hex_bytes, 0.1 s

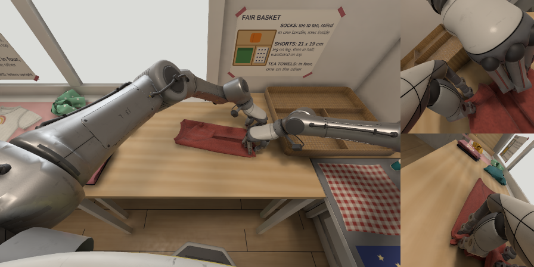R 212 627 405, -6 100 2, -98 -7 19, 2, tips 16 36 135, 26 53 135, 3 55 135, -11 51 131. L 236 627 506, -2 100 0, -98 -2 19, 2, tips 17 -40 135, 26 -58 136, 1 -57 136, -11 -50 131. Base. Head 9 52. Camera 1486, 0 79 62, 100 0 0

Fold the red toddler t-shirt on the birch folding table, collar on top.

7FC8297A88348007FEFFF8008008008008008008008008008008008007FF8227A882380A802FFF800800800800800800800800800800800800800800800800800
